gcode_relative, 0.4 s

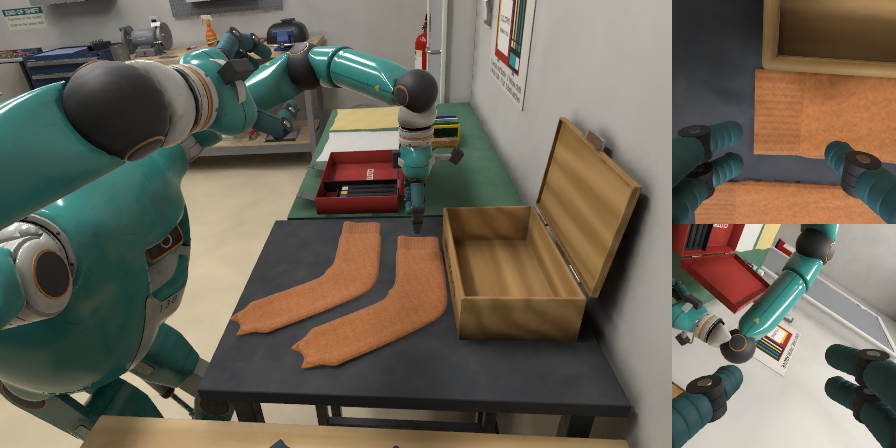R 418 -111 1231, 26 95 -14, -52 27 81, 52, tips 0 -35 146, 12 34 147, -12 34 147. L 601 108 921, 0 -1 -100, 0 -100 1, 52, tips 0 35 146, 12 -34 146, -12 -34 146. Base. Camera 562 -646 1343, -13 86 -50, 99 10 -9

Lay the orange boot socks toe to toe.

T1 G91 G1 X37.8 Y-14.4 Z9.5 A17.1 B3.2 C-12.6 S52.9
T2 G91 G1 X0.0 Y0.0 Z0.0 A0.0 B0.0 C0.0 S52.5
